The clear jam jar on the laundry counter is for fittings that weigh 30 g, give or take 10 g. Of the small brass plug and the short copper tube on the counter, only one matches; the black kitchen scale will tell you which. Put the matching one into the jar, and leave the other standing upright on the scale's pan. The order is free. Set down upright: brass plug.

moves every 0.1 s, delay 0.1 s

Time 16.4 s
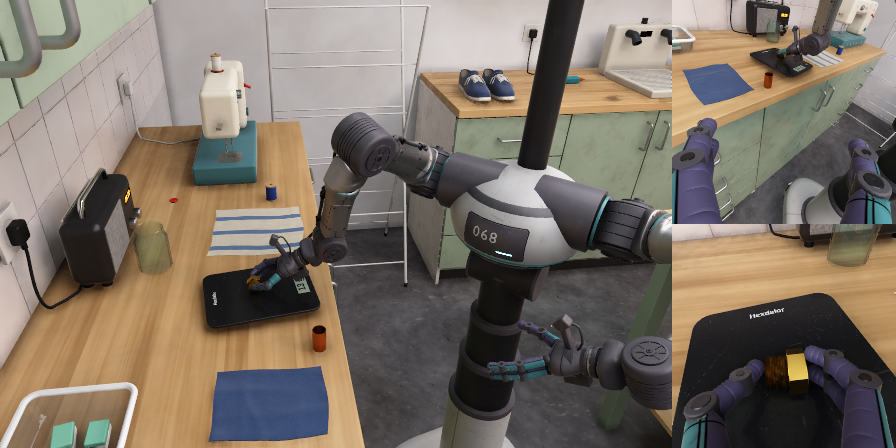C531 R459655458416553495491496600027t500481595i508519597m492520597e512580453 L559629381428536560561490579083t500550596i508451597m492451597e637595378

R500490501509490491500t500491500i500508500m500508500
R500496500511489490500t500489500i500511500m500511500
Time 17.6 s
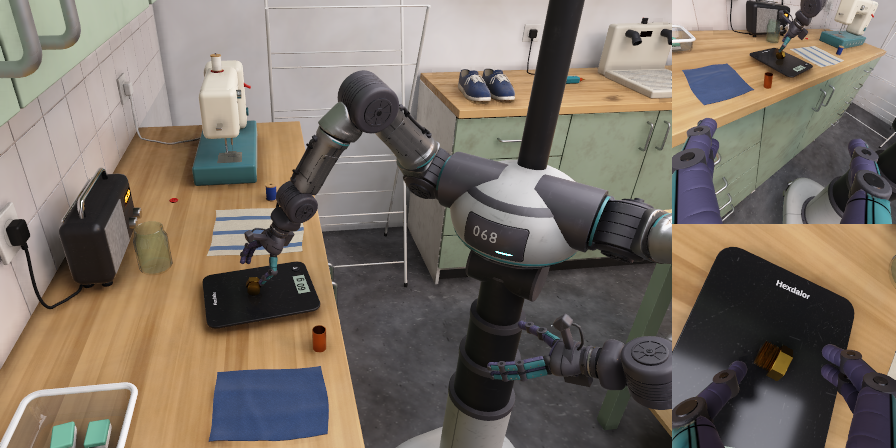C531 R459651458453588495436470571050t500469596i508531597m492530597e512569467 L559629381428536560561490579083t500550596i508451597m492451597e637595378

R500499500511489490500
R499499499510489490500
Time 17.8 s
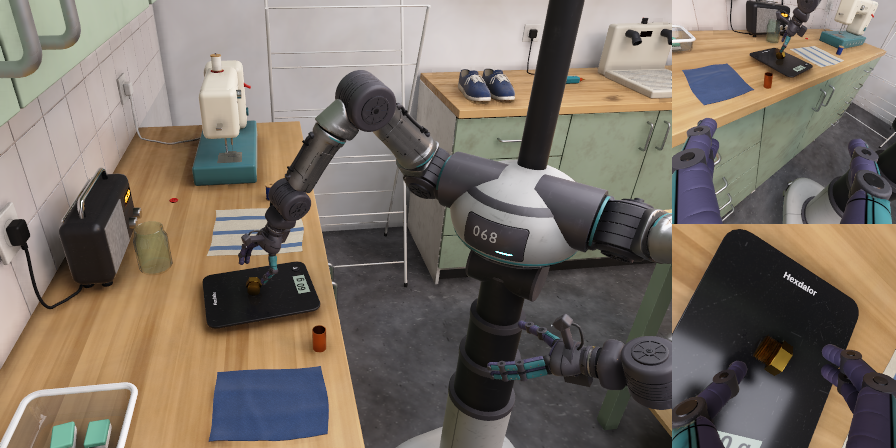C531 R459651458460592499428469562050t500469596i508531597m492530597e511569468 L559629381428536560561490579083t500550596i508451597m492451597e637595378

R499499500510489490500
R500499500511489490500
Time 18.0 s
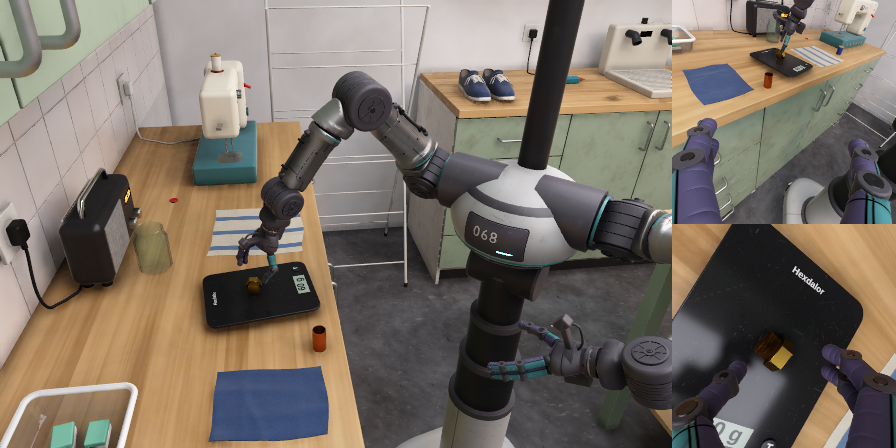C531 R459651458467594503421471554050t500469596i508531597m492530597e509570470 L559629381428536560561490579083t500550596i508451597m492451597e637595378

R500499500511489490500
R499500499510489490500
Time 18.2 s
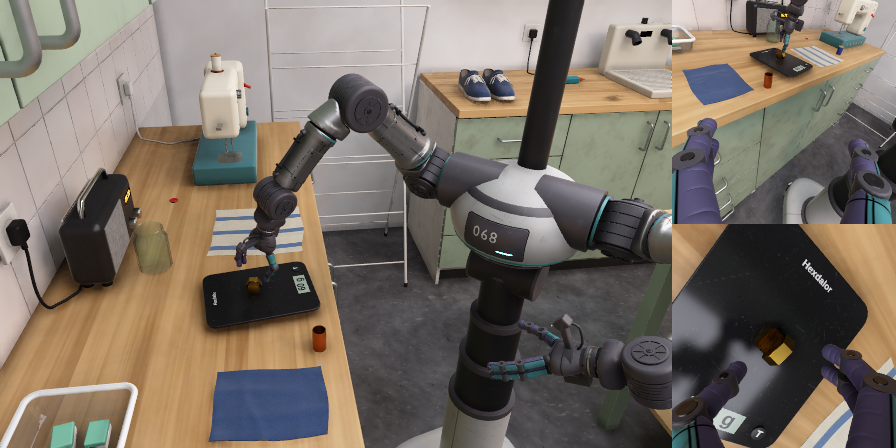C531 R459651458474596509414473544050t500469596i508531597m492530597e508571470 L559629381428536560561490579083t500550596i508451597m492451597e637595378

R499500500510489490500
R500500500510489490500e492509501
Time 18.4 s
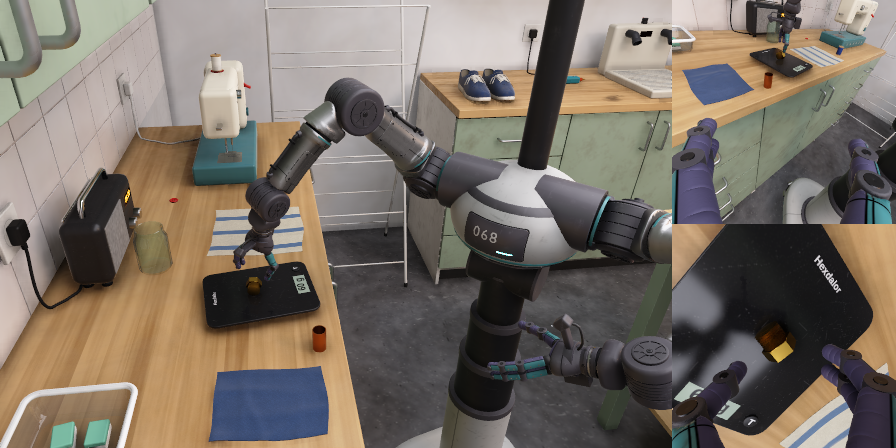C531 R459651458480597514409476534050t500469596i508531597m492530597e506573470 L559629381428536560561490579083t500550596i508451597m492451597e637595378

R500500499511489490500
R499499499511489490500
